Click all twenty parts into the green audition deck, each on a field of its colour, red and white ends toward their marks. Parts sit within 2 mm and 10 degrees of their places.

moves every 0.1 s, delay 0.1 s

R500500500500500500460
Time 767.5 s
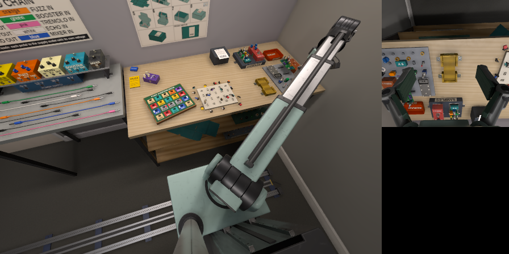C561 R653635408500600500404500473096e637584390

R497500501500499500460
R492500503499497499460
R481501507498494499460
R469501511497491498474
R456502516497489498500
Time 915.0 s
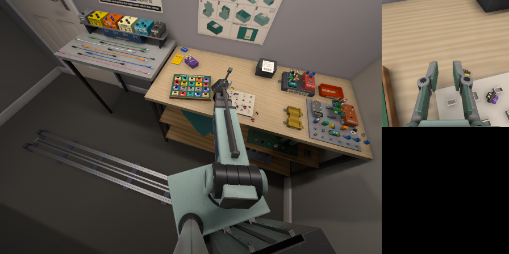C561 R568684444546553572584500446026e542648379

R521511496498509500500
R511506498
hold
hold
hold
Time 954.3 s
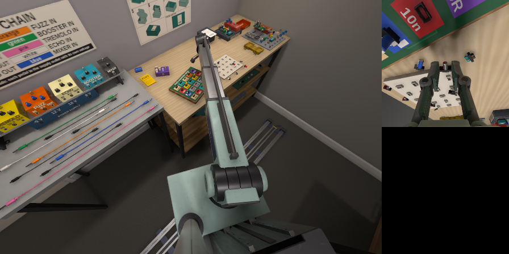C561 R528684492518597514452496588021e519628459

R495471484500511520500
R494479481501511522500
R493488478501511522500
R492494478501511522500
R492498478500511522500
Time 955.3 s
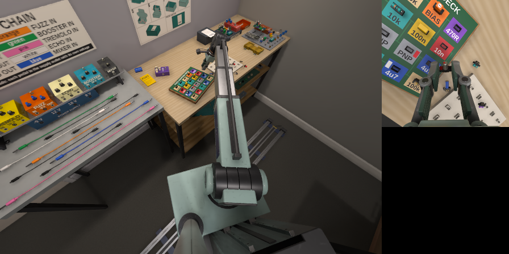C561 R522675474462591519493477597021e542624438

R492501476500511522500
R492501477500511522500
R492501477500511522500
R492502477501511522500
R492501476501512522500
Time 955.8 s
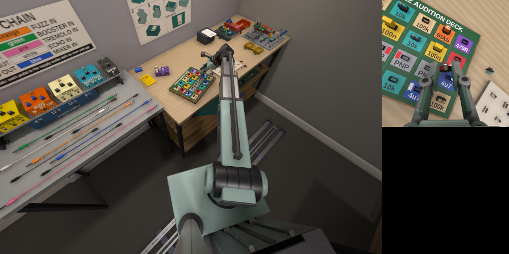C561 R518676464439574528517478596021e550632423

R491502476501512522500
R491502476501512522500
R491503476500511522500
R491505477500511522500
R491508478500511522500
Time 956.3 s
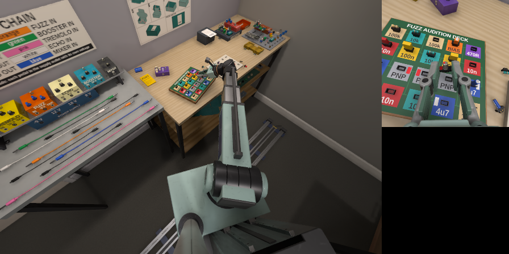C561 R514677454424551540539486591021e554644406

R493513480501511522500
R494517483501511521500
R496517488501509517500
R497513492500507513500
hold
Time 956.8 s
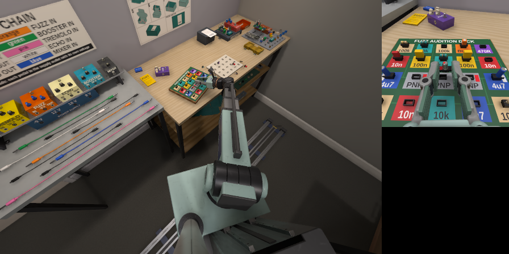C561 R512683447420529552554498584021e554660394

hold
R500501500
hold
hold
R499504499501500501500
R499508499
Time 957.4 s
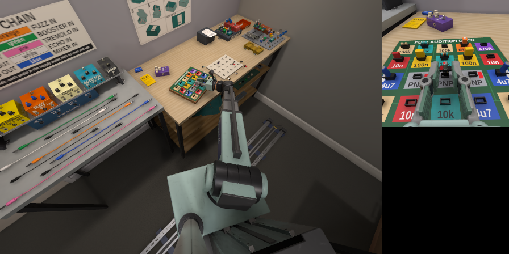C561 R512684447420526553555500583021e553662393

R499511499
R499511500500499500500
R499510500
R499510500
hold
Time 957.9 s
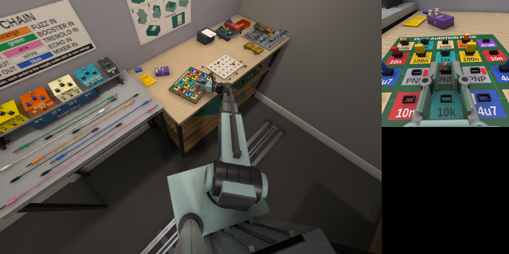C561 R511687447419525553555500584021e553665393

R500507500499500499500
R500502500
R500497500
hold
R500497500
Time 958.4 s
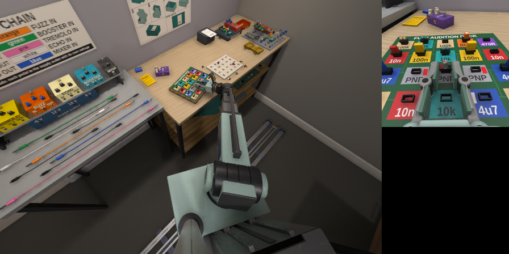C561 R511688446419526553555500584021e554665393

hold
R500499500
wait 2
R500499500
hold
R500499500
hold
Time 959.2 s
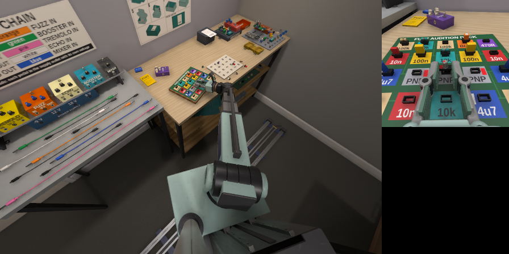C561 R511687447419526553555500584021e554664393

hold
R500501500500500500510
R500502500500500500506
hold
R500500500
R498495501
R496491502
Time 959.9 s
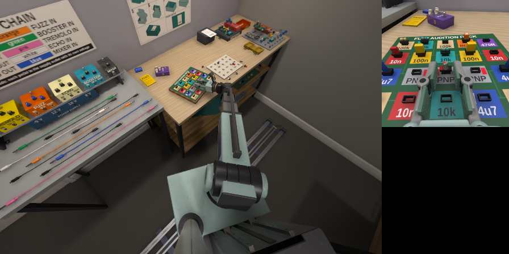C561 R511687447419526553555500584027e553664393

R496492502
R498496502
hold
hold
R500500500500500500473
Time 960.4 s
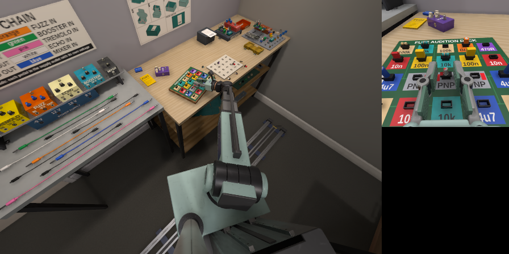C561 R510685447419526553555500584027e553663394

hold
hold
hold
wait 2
R501504500
R500508500
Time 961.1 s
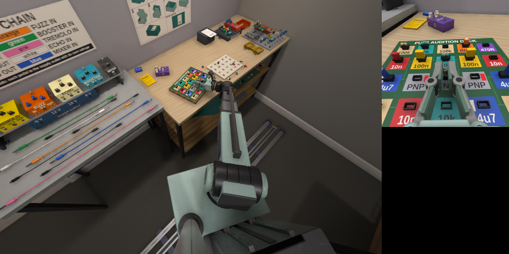C561 R510685447419525553555500584007e553663394

R500513500
R500516500
R500518500
R500517500
hold
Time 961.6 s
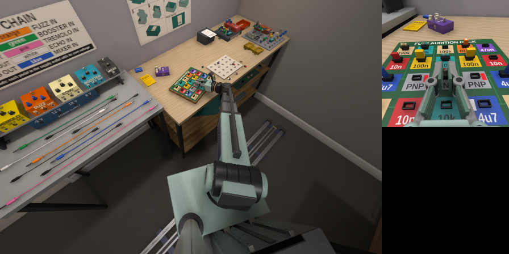C561 R510686448419521554555500583007e553666395

hold
R500513500
R500507500
R500502500
R501500500
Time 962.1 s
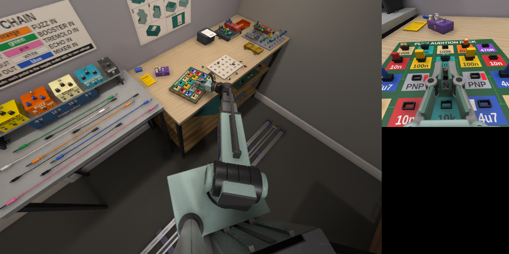C561 R510685448419523553555500584007e553664394

R501499499
R501499499
hold
hold
R501498499
R501497499
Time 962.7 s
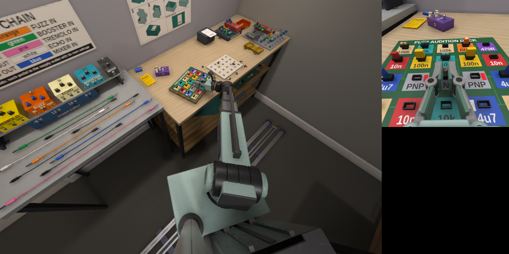C561 R510685447419526553555500584007e553663394

hold
hold
hold
R501499499500500500510
R501500499
hold
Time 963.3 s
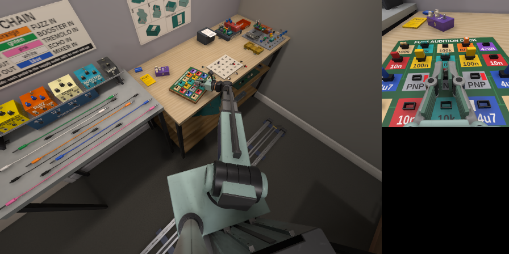C561 R510685447419526553555500584011e553662393

R500502500
hold
R500500500
R502496499
R505491498
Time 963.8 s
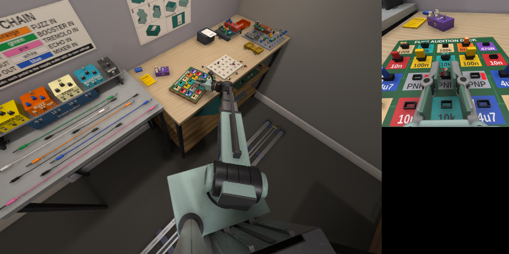C561 R510685447419526553555500584017e553662393

R507483500500500499500
R508477505499500498500
R508477517498499496500
R509482529496498494500
R511489543496498493500
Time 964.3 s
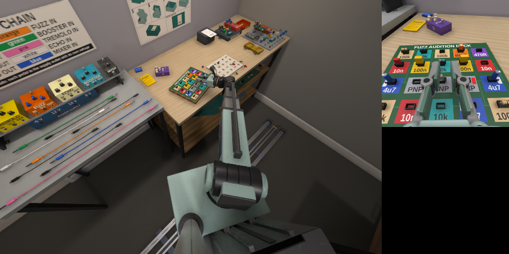C561 R514677451420531551554500584017e555654398

R513495552496498493505
R515499558496499493500
R515500560496499493500
R515503560495499493500
R515507560496498493500
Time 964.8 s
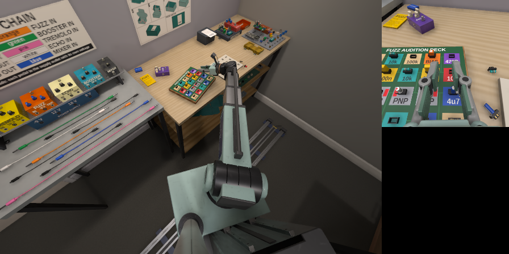C561 R520676475422542547552500586022e560648424

R515515559496498493500
R515521557496499493500
R513525550495499493500
R510526542496499493500
R507522530497499494500
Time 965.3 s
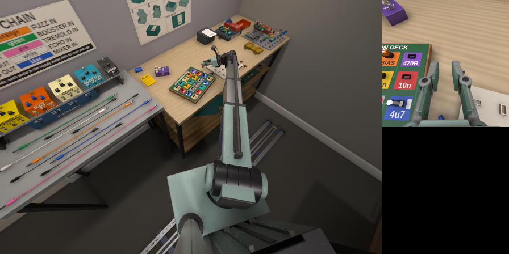C561 R525684498426553542550500587022e563650449

R505516519498499495500
R503509510
hold
hold
hold
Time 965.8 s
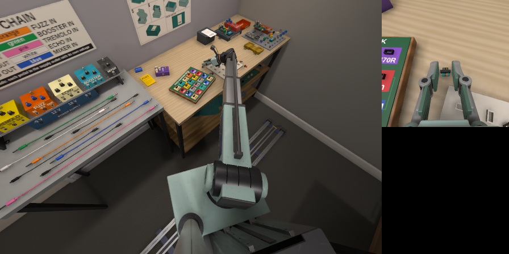C561 R527688503428557540549500587022e564652455

hold
R500507499499500500500
R500514499
R500517499
R500515500
hold
R500504500
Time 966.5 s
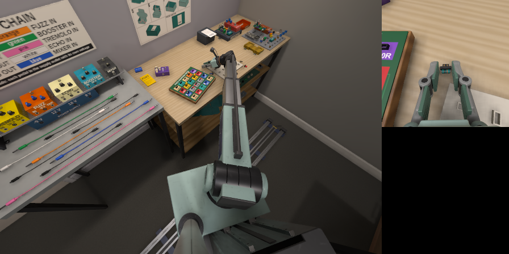C561 R527693503428557540549500587022e564657456

hold
R500500500500500500478
R500500500
hold
hold
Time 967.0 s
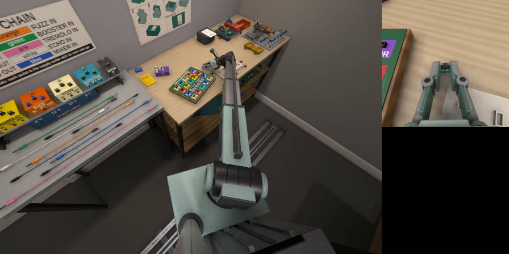C561 R527694503428557540549500587014e564657456

hold
hold
R500494500
R500487500500500499500
R499474498498500496500
R498464495495500492500
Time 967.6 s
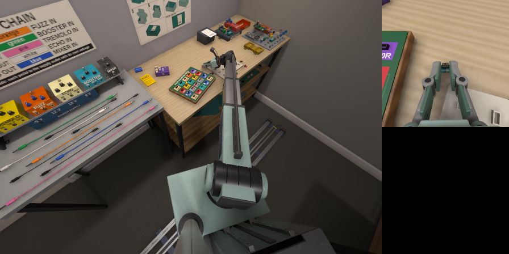C561 R527690503429558540549500587014e563653455

R497458489492501487500
R497460482490501483500
R495467474488501481500
R494476469488501480500
R494485466487501479500
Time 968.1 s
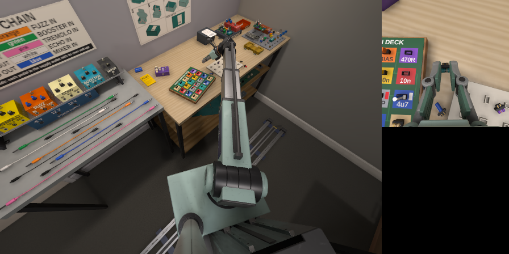C561 R525675495445578530550501587014e553630452

R494491464487501479500
R493496463487500479500
R493497463487500479500
R493499463487501479500
R493499464487501479500
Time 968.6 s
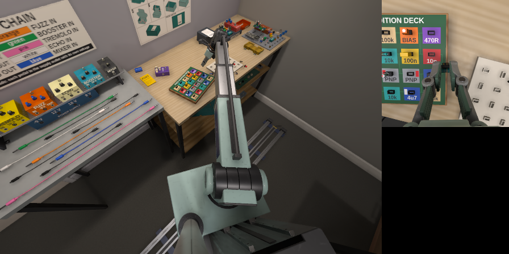C561 R522673479473595514551502586014e537619446

R494499464487501479500
R493499464487501479500
R493500464487501479500
R493500464487501479500
R493502464487500479500
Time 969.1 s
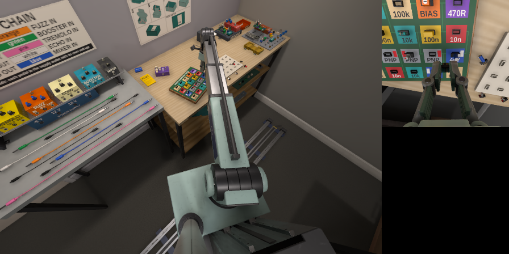C561 R519672464503600496553501585014e520616441

R494504464487500479500
R494509464487501479500
R493515466487501479500
R494521470487501479500
R494524476488501480500
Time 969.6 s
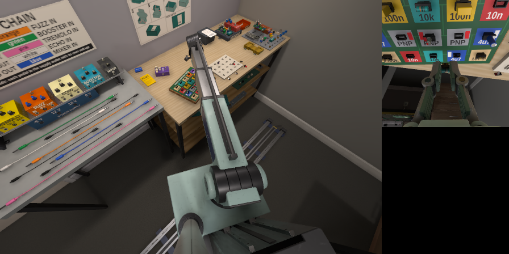C561 R517677449533592478554501584014e503624437

R496521483490501484500
R497515489492500488500
R498508494495500493500
hold
hold
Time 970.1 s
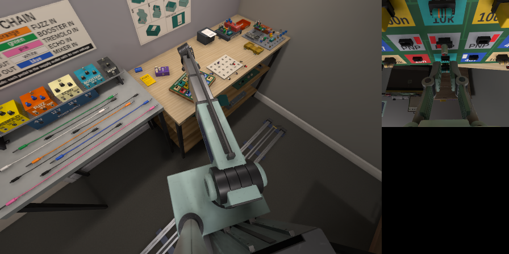C561 R515683444548582468555500584014e494634437

hold
R501503500
R501506500501500500500
R501508500
R501508500
R501510500
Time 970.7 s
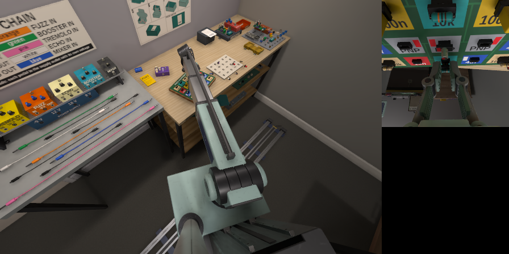C561 R516685444548582469555500584014e494636437

R501511500
R501509499
R501508499
R501503499
R501499499
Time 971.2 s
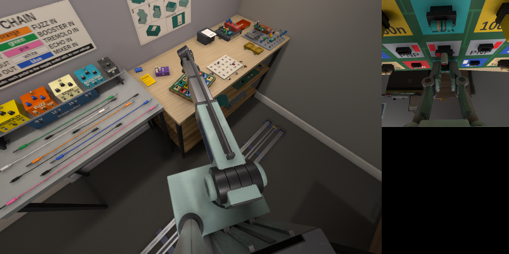C561 R516686444549581469555499584014e494638438

R501498499
hold
hold
R501499500500500500510
R501500499500501500508
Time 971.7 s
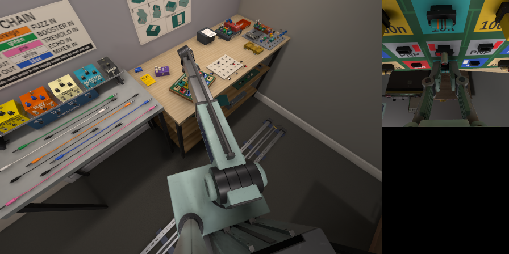C561 R516686444548582469555500584014e494637437

hold
hold
hold
hold
R499496501
R498492503
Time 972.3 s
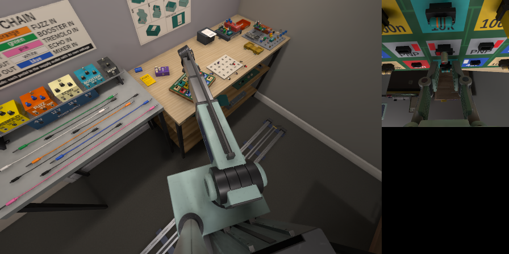C561 R516686444547582469556500583022e495637437

R501486505502499503500
R506484507505499507500
R518486512508499513500
R530491517511499517500
R542495525512499519500
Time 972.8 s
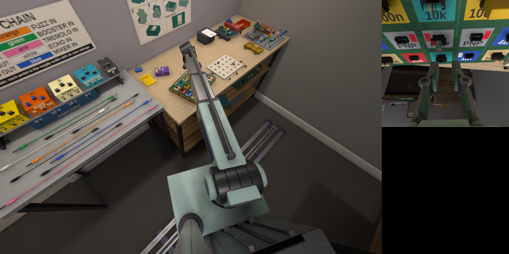C561 R519680447540588474555500584022e504628437

R551497530513499520497
R557498534513499520500
R560499536514499521500
R561499536514499521500
R561500536514498521500
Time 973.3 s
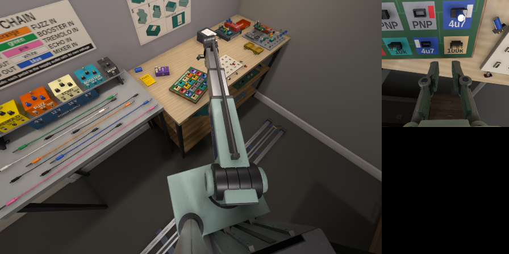C561 R541679460511599492553500585019e538623440

R561500536513498520500
R561500536513499520500
R561501536513499521500
R561501536513499521500
R561501537513499521500
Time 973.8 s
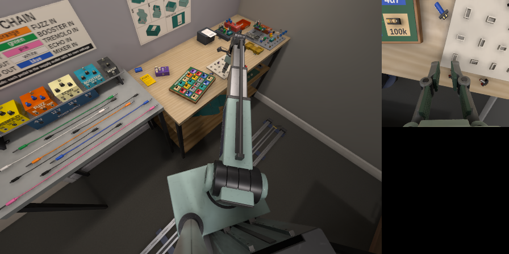C561 R567680475481597511551501586019e576625445

R561501537513499521500
R561501537513499521500
R561502536513499521500
R560502536513499521500
R559503535513499521500
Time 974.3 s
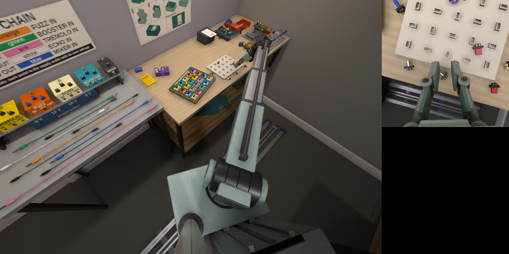C561 R593680491452583527550500587019e614633453

R554506532512499521500
R547511528512499521500
R536517522512499521500
R526520516511499519500
R516519509509499515500
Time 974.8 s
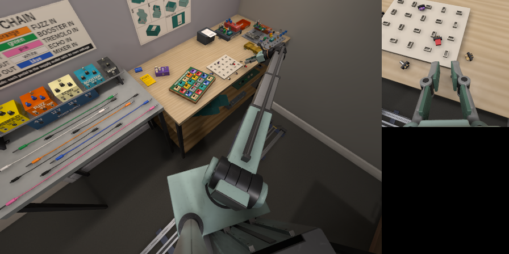C561 R613684503429558539548500588019e643650460

R508514504506500510500
hold
R501503499501500502500
hold
R500501500
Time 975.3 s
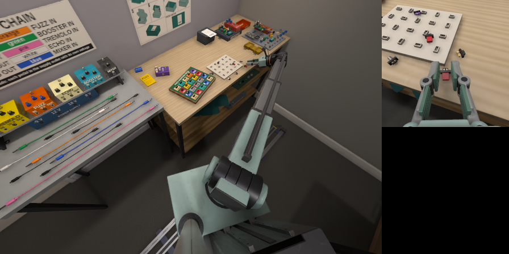C561 R616689505422547542548500588019e647658459

hold
hold
R500507500
R500514500500499500500
R500517500
R500514500
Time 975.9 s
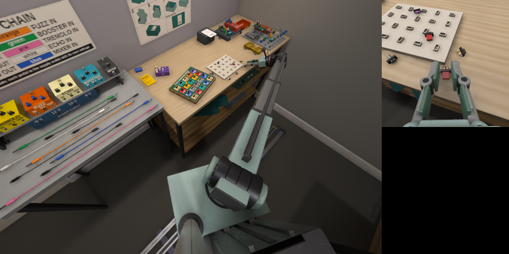C561 R616692505422547542547500588019e648662460

R500508500
hold
hold
R500501500500500500481
hold
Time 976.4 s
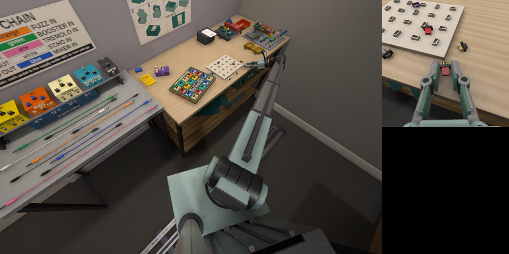C561 R616695505422547542547500588019e648663460

R500500500
hold
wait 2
R500494500
R500488500499500500500
R497477499498500497500
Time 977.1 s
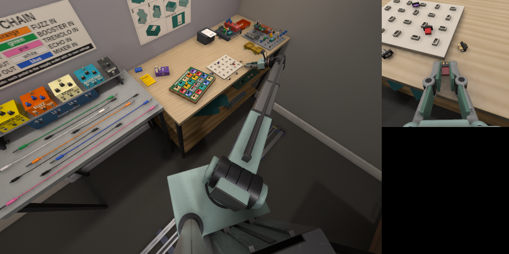C561 R616694505422547542547500588013e648662460

R491469498496500493500
R481467496493501487500
R470471493491501482500
R459480490489502480500
R450488488488502479500
